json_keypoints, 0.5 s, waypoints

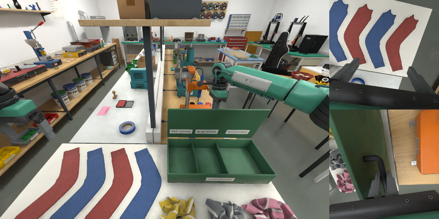R 668 -259 260, -20 0 -98, 98 -2 -20, 12. L 419 421 351, 0 0 -100, 0 100 0, 110. Base. Head 0 36. Camera 143 0 651, 81 0 -58, 0 -100 0
{"right": {"points": [692.0, -259.8, 377.4, 652.0, -259.1, 263.1, 683.2, -259.9, 256.7]}, "left": {"points": [419.1, 421.0, 470.6, 418.9, 485.9, 350.5, 418.9, 355.9, 350.7]}, "base": [0.0, 0.0, 0.000], "head": [-0.001, 0.620]}

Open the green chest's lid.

{"right": {"points": [698.4, -260.6, 375.3, 657.8, -259.6, 261.4, 686.2, -260.2, 255.0]}, "left": {"points": [419.3, 421.4, 470.3, 419.1, 486.3, 350.3, 419.2, 356.3, 350.4]}, "base": [0.0, 0.1, 0.000]}
